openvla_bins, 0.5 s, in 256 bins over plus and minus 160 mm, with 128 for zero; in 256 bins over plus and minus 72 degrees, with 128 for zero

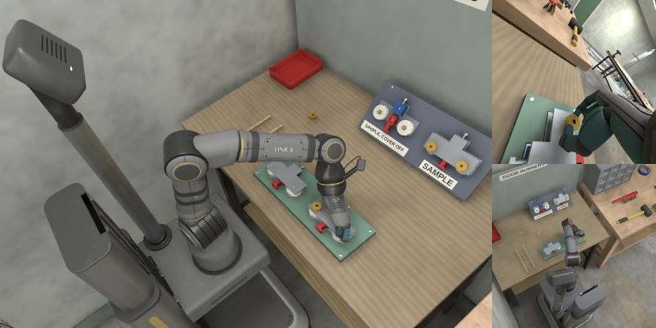R 230 161 923, 17 60 78, 5 78 -62, 10, tips 16 24 90, 14 55 91, 6 38 52. Base. Camera 891, -17 -61 -77

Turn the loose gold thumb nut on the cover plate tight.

128 128 128 131 140 143 0 128 128 128 128 128 128 128 128 128 128 128 128
